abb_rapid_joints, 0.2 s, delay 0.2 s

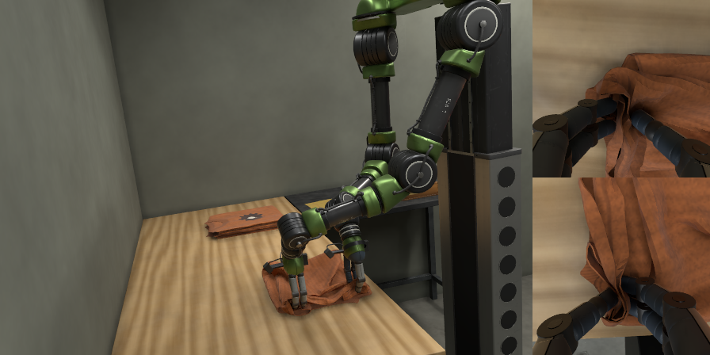R joints -37 -5 87 35 -58 120, 362 55 31, 0 1 -100, -9 -100 -1, 0, tips 0 -9 146, 12 5 147, -12 5 148. L joints -14 20 56 39 -76 86, 545 48 29, 0 5 -100, -14 -99 -5, 14, tips 0 18 146, 12 -13 147, -12 -12 147. Torso joints 772. Base. Camera 928 1213 646, -27 -94 -20, -95 30 -12
T_ROB_R: MoveAbsJ [-36.7,-4.7,86.9,34.8,-57.7,119.5], vmax, fine, tool0;
T_ROB_R: g_MoveTo 0.0;
T_ROB_R: Set_thumb [0.0,-9.1,146.2];
T_ROB_R: Set_index [11.5,5.1,147.3];
T_ROB_R: Set_middle [-11.5,5.3,147.5];
T_ROB_L: MoveAbsJ [-13.5,19.8,56.5,38.5,-76.0,85.7], vmax, fine, tool0;
T_ROB_L: g_MoveTo 13.6;
T_ROB_L: Set_thumb [0.0,18.4,146.0];
T_ROB_L: Set_index [11.5,-13.1,146.7];
T_ROB_L: Set_middle [-11.5,-11.6,147.3];
Set_torso [772.4];
Set_base [0.0,0.0,0.0];

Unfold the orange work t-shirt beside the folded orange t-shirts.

T_ROB_R: MoveAbsJ [-36.6,-4.7,87.0,34.8,-57.7,119.5], vmax, fine, tool0;
T_ROB_R: Set_thumb [0.0,26.6,121.7];
T_ROB_R: Set_index [11.5,-22.5,129.7];
T_ROB_R: Set_middle [-11.5,-24.1,129.0];
T_ROB_L: g_MoveTo 0.0;
T_ROB_L: Set_thumb [0.0,8.4,145.2];
T_ROB_L: Set_index [11.5,-4.5,146.9];
T_ROB_L: Set_middle [-11.5,-1.4,146.6];
Set_base [0.0,0.3,0.0];
